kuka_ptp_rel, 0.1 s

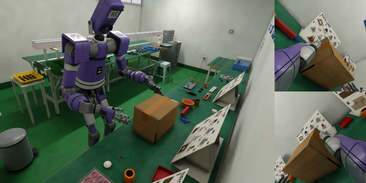R joints 6 13 10 111 83 -50 20, 431 -128 953, 20 97 -15, 97 -21 -8, 30, tips 55 104 74, 26 144 96, 4 153 102, -18 145 98. L joints 4 25 14 102 106 -51 12, 422 209 951, 18 -98 -7, -97 -19 13, 30, tips 55 -104 74, 27 -144 97, 4 -154 102, -18 -145 98. Torso joints 486. Base. Camera 1003 -732 1522, -54 70 -46, 77 64 8

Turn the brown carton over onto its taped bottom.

R: PTP_REL {A1 0.91, A2 0.68, A3 -3.11, A4 -1.50, A5 1.22, A6 3.24, A7 0.29}
R: GRIP(30.0)
L: PTP_REL {A1 1.50, A2 -0.86, A3 -1.93, A4 -0.28, A5 -1.46, A6 1.33, A7 0.66}
L: GRIP(30.5)
